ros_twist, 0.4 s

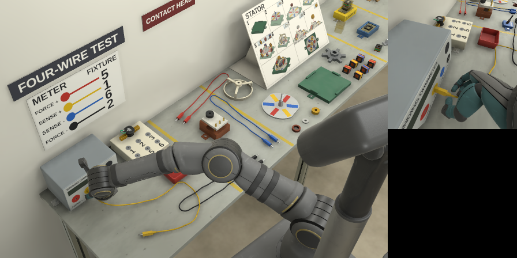R 571 337 43, 48 48 -74, 1 -84 -54, 7, tips 15 25 90, 15 54 91, 5 36 62. Base. Camera -212 568 1130, 55 -42 -72, -61 -79 -1

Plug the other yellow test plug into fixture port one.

twist: {linear: {x: -0.087, y: -0.048, z: 0.178}, angular: {x: 0.00, y: 0.00, z: 0.00}}
gripper: {position: 0.007}
thumb: {thumb_x: 0.000, thumb_y: 0.000, thumb_z: 0.000}
index: {index_x: 0.000, index_y: 0.000, index_z: 0.000}
middle: {middle_x: 0.000, middle_y: 0.000, middle_z: 0.000}
cmd_vel: {linear: {x: 0.000, y: 0.000}, angular: {z: 0.000}}
